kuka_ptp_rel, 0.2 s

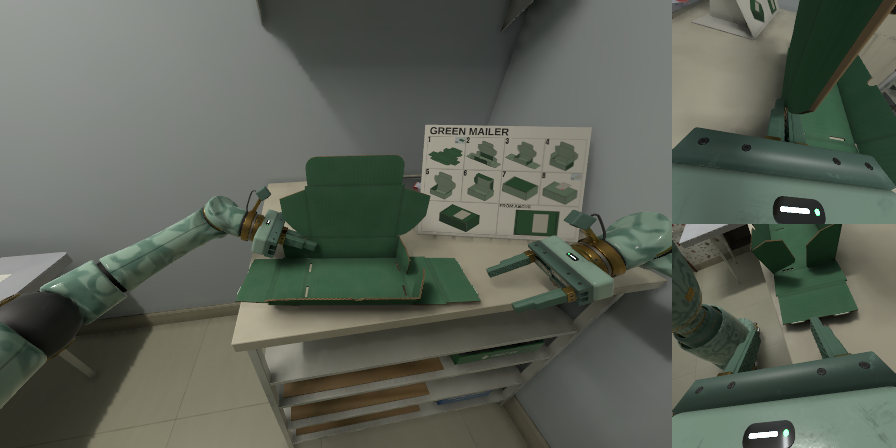R joints 89 64 -72 82 -71 96 -114, 553 -280 879, -8 84 -54, 99 10 1, 70. L joints 81 41 -61 77 -69 70 -91, 642 110 879, 9 -93 -35, -100 -9 -2, 2. Torso joints 163. Base. Head 6 34. Camera 238 8 1212, 83 9 -56, 11 -99 0

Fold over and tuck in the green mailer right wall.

R: PTP_REL {A1 -1.80, A2 -0.09, A3 -0.11, A4 -1.53, A5 1.22, A6 0.14, A7 -2.77}
L: PTP_REL {A1 -3.57, A2 -0.50, A3 3.27, A4 -1.73, A5 4.24, A6 0.77, A7 -5.52}
L: GRIP(0.0)
